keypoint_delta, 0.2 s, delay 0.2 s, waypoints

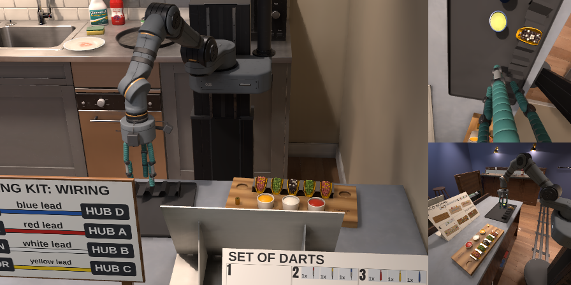R -244 942 1516, 0 100 -4, -80 2 59, 56. Base. Camera 1917, -1 48 88, 100 3 0

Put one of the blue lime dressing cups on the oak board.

R408501480501499497500501496 B500500500
